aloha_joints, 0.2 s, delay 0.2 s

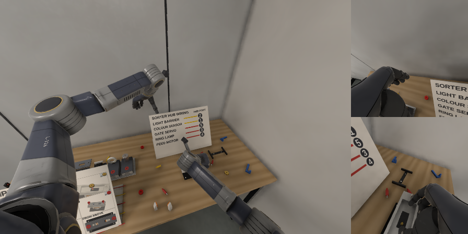R joints -6 39 -54 67 -11 -89 122, 569 -6 102, 34 21 -92, 49 -87 -2, 31, tips 14 16 124, 14 79 126, 7 45 64, -10 42 57, -22 41 51. L joints 33 99 -84 67 60 -98 101, 636 286 383, 13 -8 -99, -36 -93 3, 96, tips 15 12 123, 21 -106 124, 4 -106 125, -13 -107 122, -28 -104 102. Torso joints 700. Base. Camera 120 21 755, 77 18 -61, 22 -98 0
[0.576, 1.732, -1.471, 1.172, 1.041, -1.711, 1.770, 1.00, 0.015, 0.012, 0.123, 0.021, -0.106, 0.124, 0.004, -0.106, 0.125, -0.013, -0.107, 0.122, -0.028, -0.104, 0.102, -0.105, 0.685, -0.942, 1.169, -0.193, -1.557, 2.136, 0.32, 0.014, 0.016, 0.124, 0.014, 0.079, 0.126, 0.007, 0.045, 0.064, -0.010, 0.042, 0.057, -0.022, 0.041, 0.051, 0.700, 0.000, 0.000, 0.000]

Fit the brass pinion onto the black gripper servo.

[0.575, 1.731, -1.472, 1.169, 1.040, -1.710, 1.770, 1.00, 0.015, 0.012, 0.123, 0.021, -0.106, 0.124, 0.004, -0.106, 0.125, -0.013, -0.107, 0.122, -0.028, -0.104, 0.102, -0.055, 0.647, -0.948, 1.311, -0.214, -1.645, 2.089, 0.31, 0.014, 0.016, 0.124, 0.015, 0.078, 0.126, 0.007, 0.044, 0.074, -0.010, 0.040, 0.062, -0.021, 0.040, 0.058, 0.701, 0.000, 0.000, 0.000]
